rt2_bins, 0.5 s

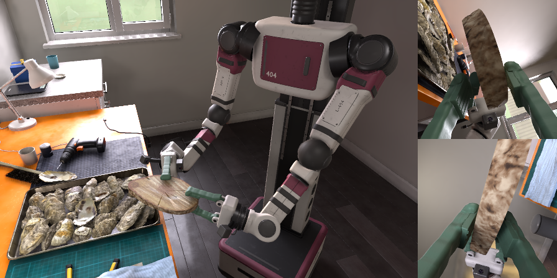R 480 -177 792, 76 62 18, 14 12 -98, 19. L 496 -73 792, 31 -93 18, -6 17 98, 37. Camera 935 320 1337, -68 -51 -52, -60 80 -1

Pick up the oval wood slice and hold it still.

0 128 128 128 128 128 128 255 128 128 128 128 128 128 253
